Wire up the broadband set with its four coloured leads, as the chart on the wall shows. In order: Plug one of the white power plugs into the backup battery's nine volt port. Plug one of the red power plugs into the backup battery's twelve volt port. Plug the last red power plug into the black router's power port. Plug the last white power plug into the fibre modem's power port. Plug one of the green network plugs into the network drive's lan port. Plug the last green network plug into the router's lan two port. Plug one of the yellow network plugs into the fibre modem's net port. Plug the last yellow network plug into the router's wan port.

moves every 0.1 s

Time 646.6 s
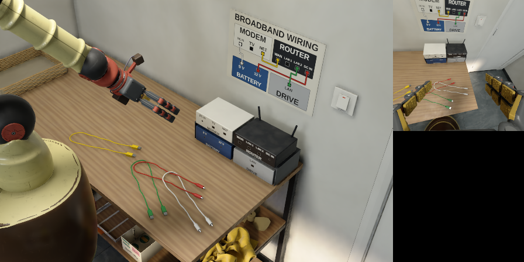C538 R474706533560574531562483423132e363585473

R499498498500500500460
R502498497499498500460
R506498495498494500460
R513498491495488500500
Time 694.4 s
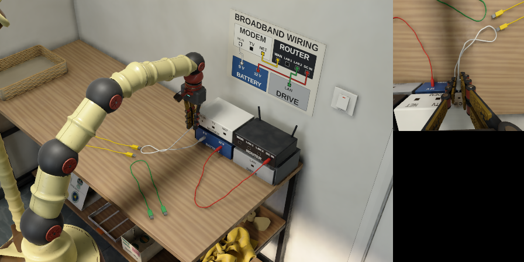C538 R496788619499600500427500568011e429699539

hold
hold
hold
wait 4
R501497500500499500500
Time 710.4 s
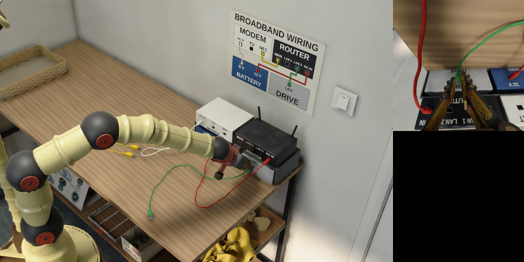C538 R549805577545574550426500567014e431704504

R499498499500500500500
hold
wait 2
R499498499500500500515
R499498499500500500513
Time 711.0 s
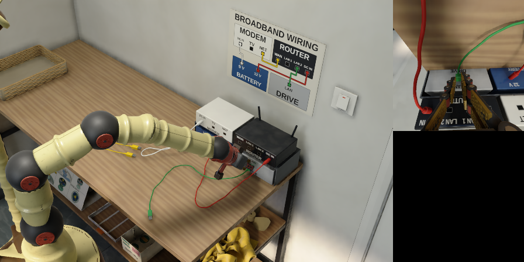C538 R549805577546574550426500567014e431704504

hold
hold
hold
hold
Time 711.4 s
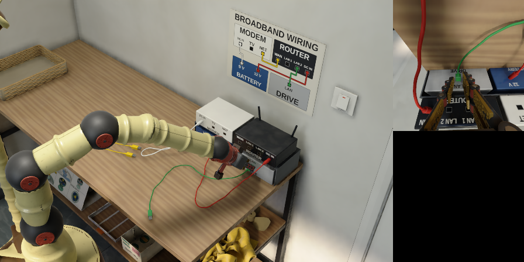C538 R549805577546574550426500567027e431703504

hold
hold
hold
R498492497
R495483495
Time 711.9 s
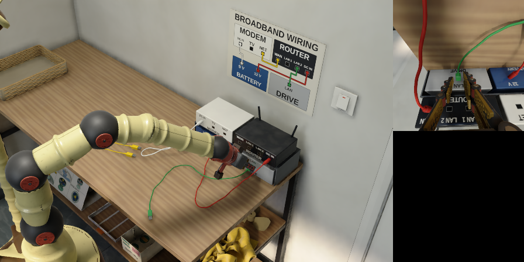C538 R548803576545574550426500567027e431703504

R490470492500505499500
R486460489501511499503
R483461489501513499500
R482471489501514499500
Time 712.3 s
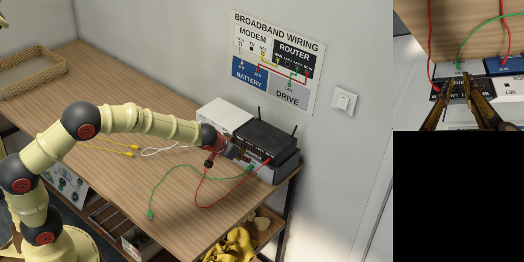C538 R542789572553572544436500577027e421693501

R482479489501514499500
R482480489501513499510
R482483489501512499500
R483489490501511499500
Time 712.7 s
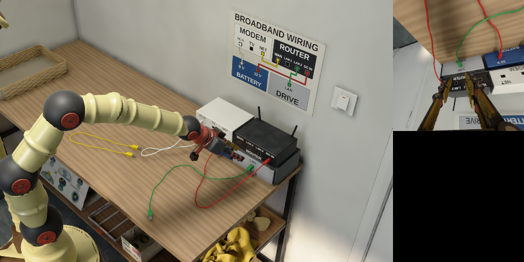C538 R535782569562570535451500587038e412683499

R484492491501511499500
R484492491501511499500
R483492490501511499500
R481492490501511499507
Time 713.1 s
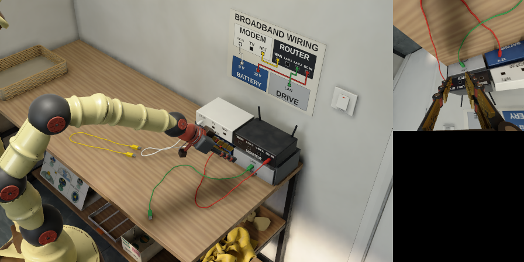C538 R528780565567569526465499594038e403684496

R476495488502515499500
R471497487504519498500
R467498485505521496509
R462498483507525495500
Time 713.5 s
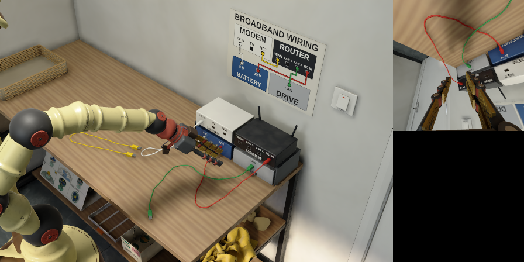C538 R515779560575565510491494599045e390692490

R458499481509529494500
R456499481512530493500
R456500480514530493500
R457501480515529493500
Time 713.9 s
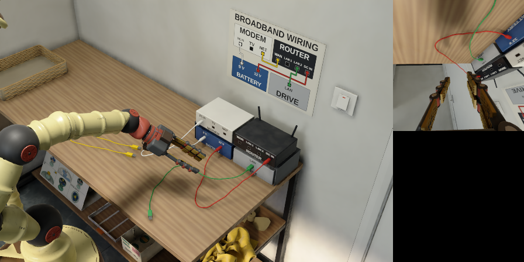C538 R499779553581558490527479594047e382700483

R457501480516529494500
R456501479517529496500
R455500478517528498500
R454502477515528504500
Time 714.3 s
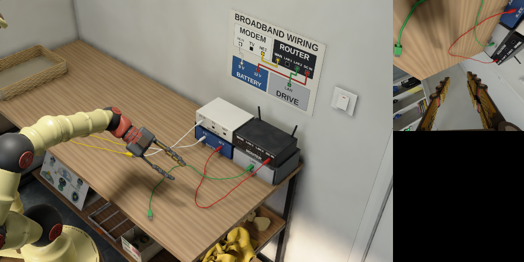C538 R479779544576557470561453564047e379703478

R455506477511528510500
R460514479505527518500
R466523483498525524500
R474532488494523527500
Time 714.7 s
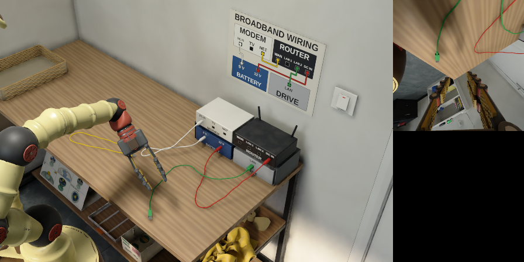C538 R463786536545573449589470535047e382701483

R481539492492521526500
R488539494492517521500
R492534495494512515500
R494524496497507509500
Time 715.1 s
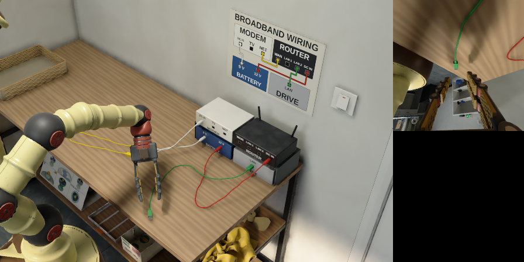C538 R459801534512575434599498515047e394703501

R495515496499503504500
R497507498
hold
R500500500500500500500
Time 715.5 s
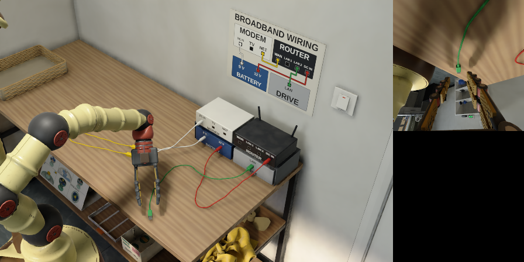C538 R458805533509574434599500514047e396704503

hold
hold
hold
R499498498
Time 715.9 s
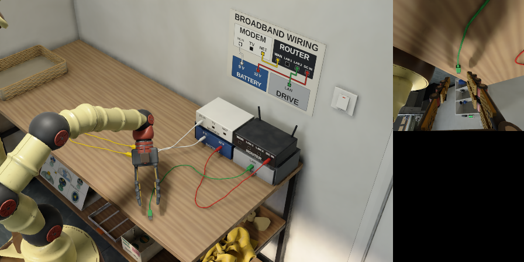C538 R458805533509574434599500514047e397704503

hold
hold
R500499499500500500478
R500503498
R500507496
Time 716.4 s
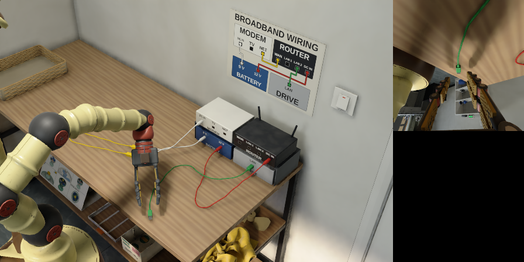C538 R458805533509574434599500514047e397704504

R500512496
R501515497
R500515498
R500512498501500500462
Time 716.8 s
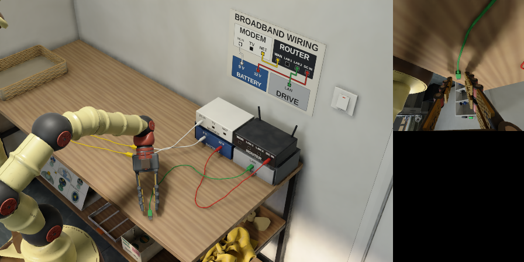C538 R458812532509574433599500514030e398706505

R499506499
R500502499
hold
hold
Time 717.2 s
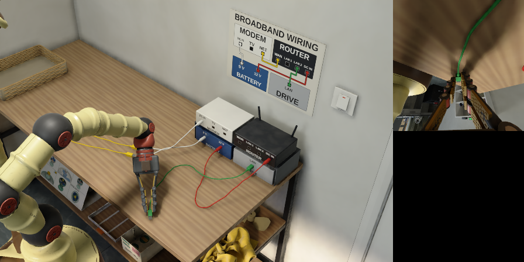C538 R458813532509575434599500514014e398707505

R500494499
R502485500500498501500
R506470501500493500500e492493492
R509460502500487500500e487490486
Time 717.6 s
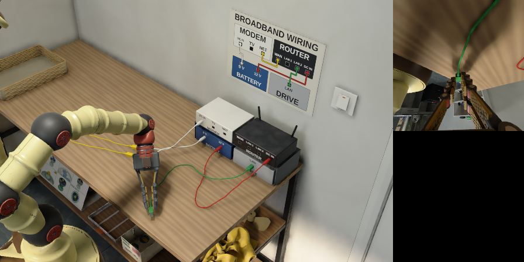C538 R460808533512575434598500518014e397705503

R513454503500480500500e484489481
R520454506499475500500
R529462509499472499500
R536471511499470499500
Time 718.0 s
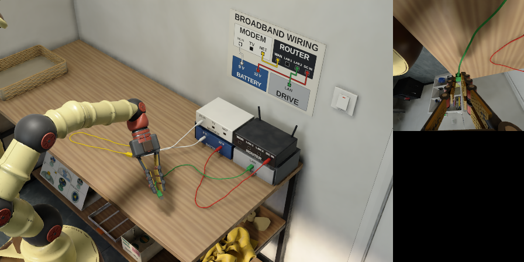C538 R468790536533575442587500550014e390700495

R540481511499468500500
R542489512500467500500
R543493512501467499500
R542495512501466499500
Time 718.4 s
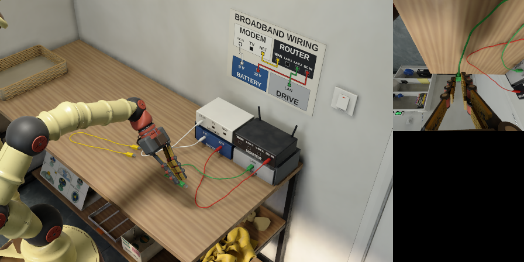C538 R484785541553575459560501580014e387698489

R542495511500466499500
R542496511500466499500
R542497511500466500500
R542497510501467500500
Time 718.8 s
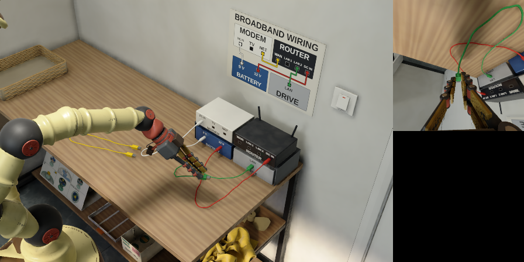C538 R502784546565575488516502599014e385696486

R539496509501471500500
R534496508501475500500
R531496509501477499500
R529497508501480499500
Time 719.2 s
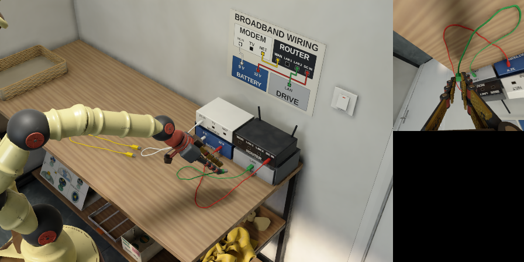C538 R519782552563575518471501596014e391690489

R527498507501483500500e527493510
R525499507500484500500e527501508
R527499510500483499500e530508508
R531501514501482499500
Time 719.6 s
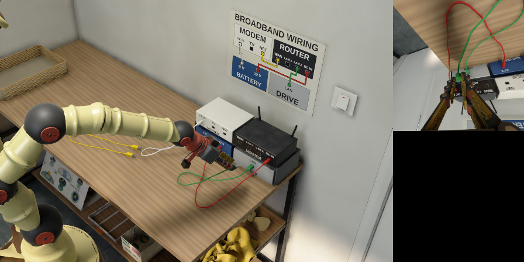C538 R531782555557575533449501586014e402689492

R534503517501481500500
R533504520501482500500
R527505520501485499500
R518505515501491499500
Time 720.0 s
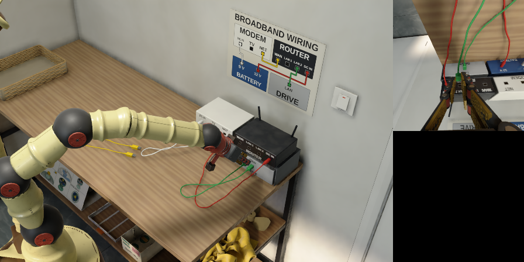C538 R544785563547575546430501571014e418696496

R510503509501496499500
R504500505
R502500502
hold
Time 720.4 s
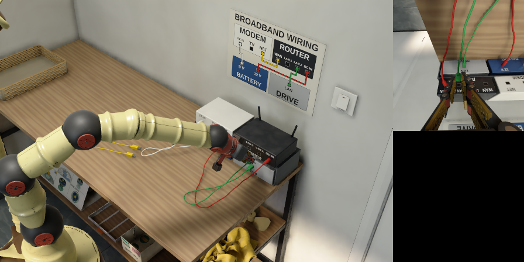C538 R547786566546574548427501569014e422698498

hold
hold
R499498499
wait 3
R500498500500499500500
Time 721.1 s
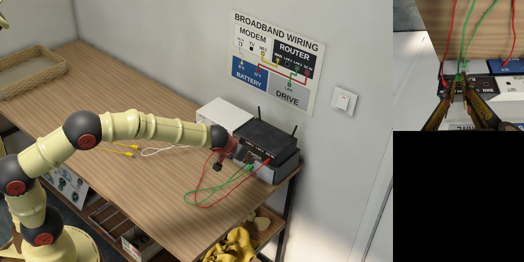C538 R547786567546575548427501569014e422698498

R501497502
R502497503500499500500
R503497503500499500500
R503496502
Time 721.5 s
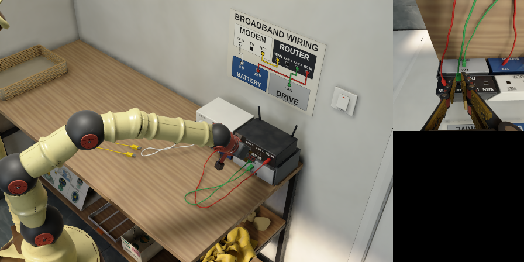C538 R549786568545575549426501567014e424699498

R503496503501499500500
R502497503
R502497503500499500500
R503497503
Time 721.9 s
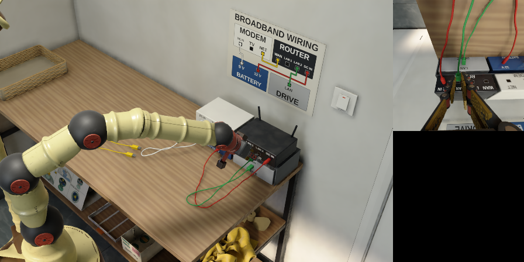C538 R550785570544575550425500566014e425699499

R503497503
R504499503
R504498503
R503498503
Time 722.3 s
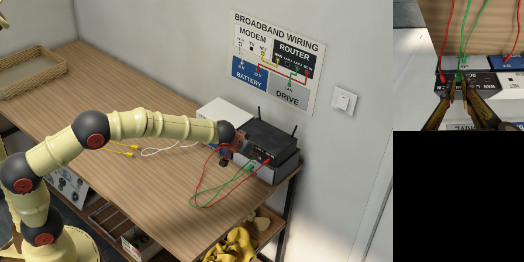C538 R552785572544575550425500566014e427700500

R503498503
R503498504
R504498505
R504498505
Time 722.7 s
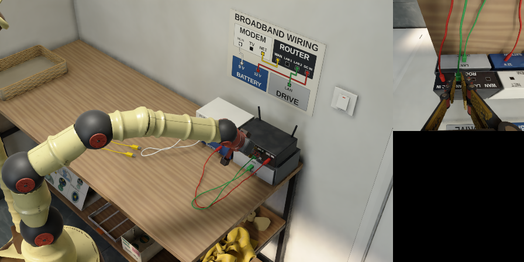C538 R553785573544575549425500566014e429700501

R505498505
R506498506
R506499508
hold
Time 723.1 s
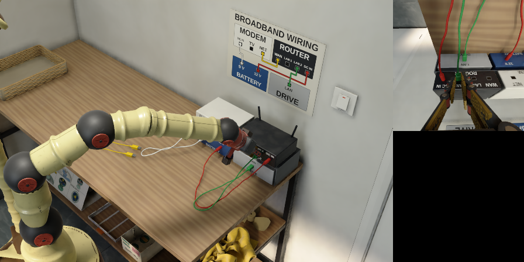C538 R554785573543575549425500566014e430701502

R499499500500500500500
R499498500501500500500
hold
hold
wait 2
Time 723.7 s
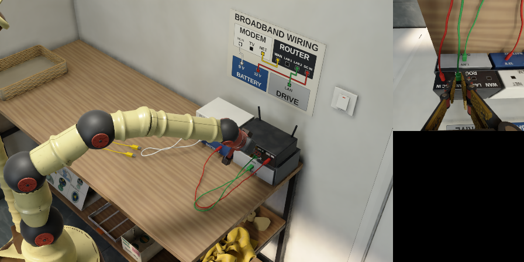C538 R554785573544575549425500566014e430701502

R498498501
R498498501500500499514
R498498500500499499513
hold
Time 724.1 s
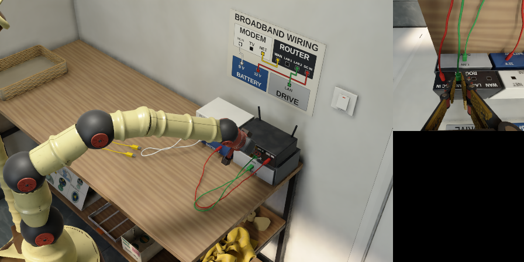C538 R554785573544575549425500566014e429701502

hold
hold
hold
hold
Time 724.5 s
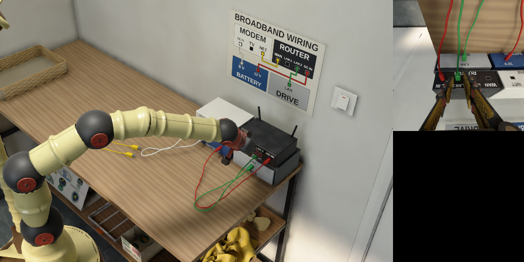C538 R554785574544575550425500566027e429701502

hold
R499498499
R497492497
R493484494501501500500
R483473491501503499500
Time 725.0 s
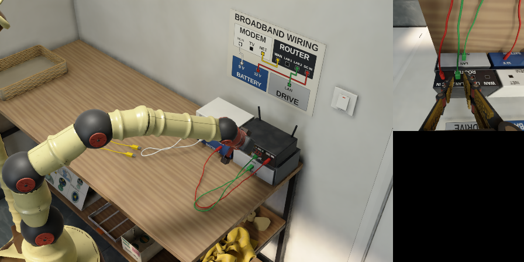C538 R553783573544575550425500566027e427699501

R471469492501506498505
R457476503502509498500
R448490514502510498509
R451499518502510498500
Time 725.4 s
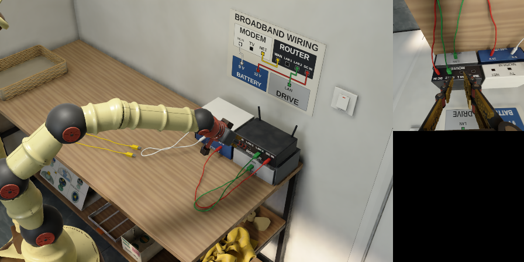C538 R539773572551572547432500573029e410691497

R459501517502510498500
R464501514502510499507
R466502513502509500500
R467500513502509500500
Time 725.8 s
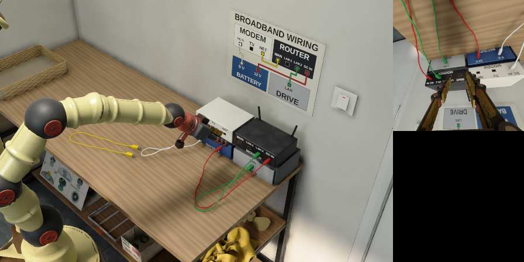C538 R520774581560569540444500583043e399687495

R467500513502509500500
R465500514503510499503
R460501516504512498500
R455501518505514498500
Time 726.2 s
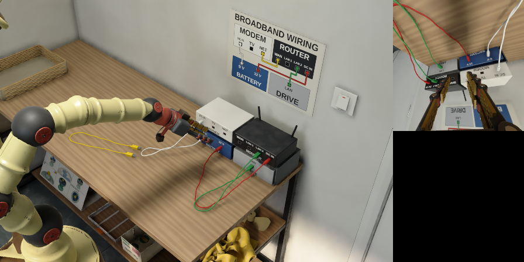C538 R505775587567567534457498590046e390693492

R451501521507515498500
R448501523509516498500
R445502524510517499500
R444502524511517499500
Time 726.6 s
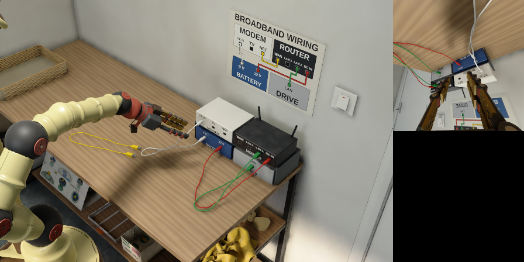C538 R483777597575561524479488597046e385702490

R445503524511516501500e500506516
R445503524511516502500e500503522
R444502525509515504500e499502528
R444505525506515507500e498503535
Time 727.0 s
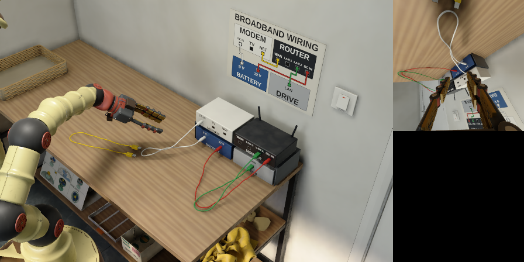C538 R462778606579559516499475597046e385705498

R446510525501514510500
R450520524496514511500
R461532520491512511500
R472539515487510511500
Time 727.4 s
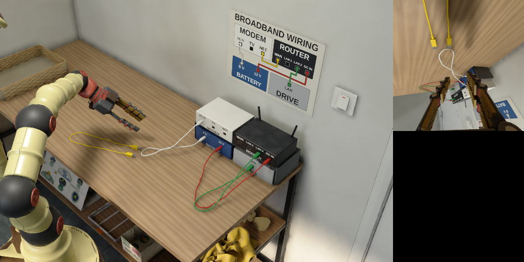C538 R440784616574568499522477595046e383707519

R481541510486508510500
R487538507488507508500
R492530504492504505500
R496520502
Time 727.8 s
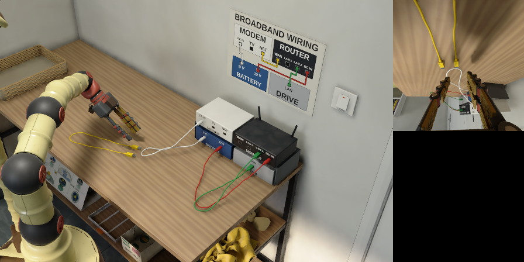C538 R432800621564573478534498594046e384715537

R498509500500501501500
R499503499
R499501499500500500500
hold
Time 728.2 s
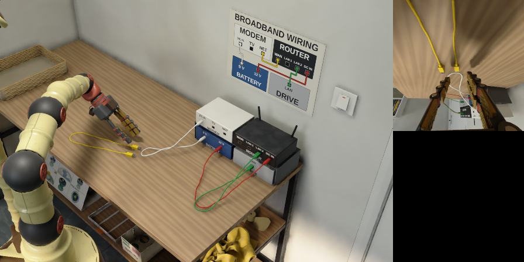C538 R432805621563574476535500594046e384716539

hold
hold
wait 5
R500502497500499501478
R500507496
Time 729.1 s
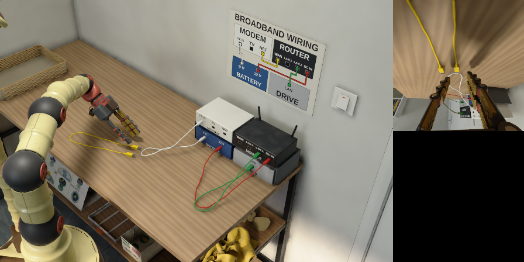C538 R431805622563574476535500594046e384716539

R499512495
R499514497501499500500
R499513499
R500510499501500500460
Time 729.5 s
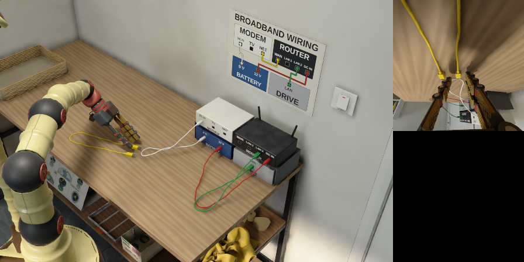C538 R431811620563574477534500594034e384717539

R500507499500500500466
hold
R499499498
hold
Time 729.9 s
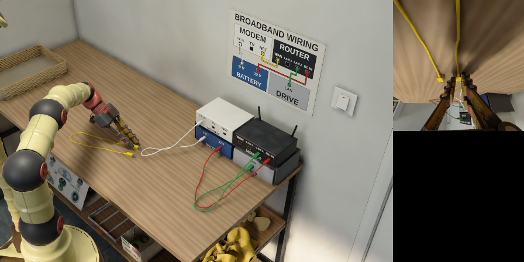C538 R432814620563574477534500594014e384718539

hold
hold
R501492498
R503484497
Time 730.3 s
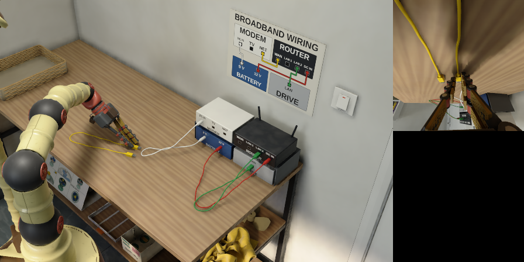C538 R432813620563574477534501594014e384718539

R507471495501497500500
R510462492500493500500
R515455489500489500500
R521454487500487500500e503480466
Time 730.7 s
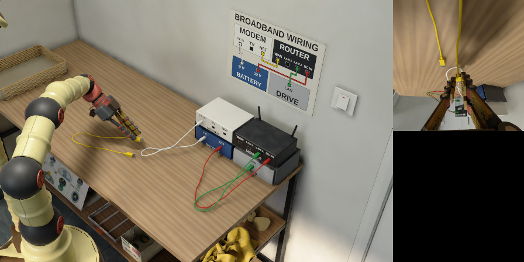C538 R436799618565575484524500597014e385710530

R530460484500484500500e505483461
R537469480499483500500e505485459
R542479478499482499500e505488459
R545487477500481499500
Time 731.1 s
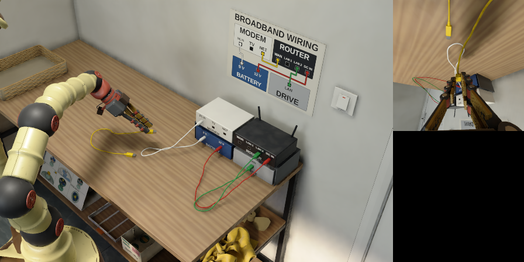C538 R449787612566575498503500600014e387703511

R546493476500481499500
R546493476500481500500
R546495476500480500500
R546495477500480499500
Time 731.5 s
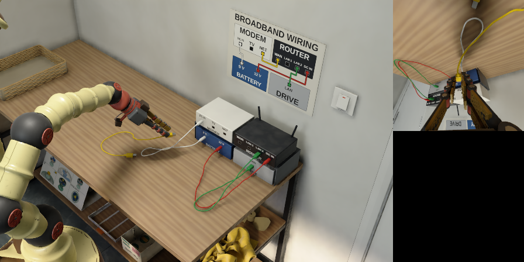C538 R471784602563575519472500596014e387700496

R546496477500481500500
R545496477500481500500
R543496480500483500500
R540496483500485499500
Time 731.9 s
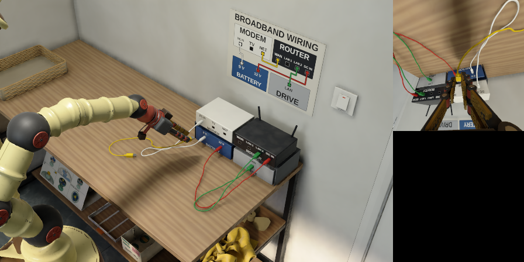C538 R490783593556575536447499585014e389694491

R541498488500487499500
R543500494500487499500
R542502502500488499500
R536503510500490499500e532504520
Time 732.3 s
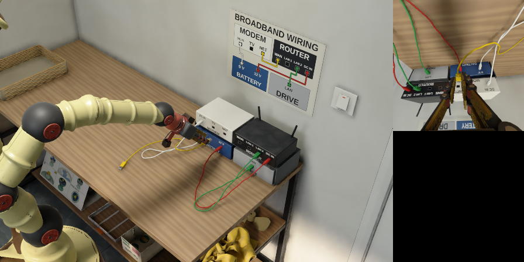C538 R508783591549575545432499574014e399691497

R526504513500493499500e527507518
R515502512500496499500e518507513
R506502507e511506509
R502499504e506503505
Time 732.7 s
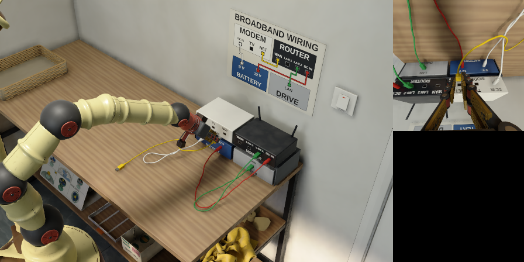C538 R516786596546575548428500569014e407693502

R501498501e504502504
Re504502503
R500499499
hold
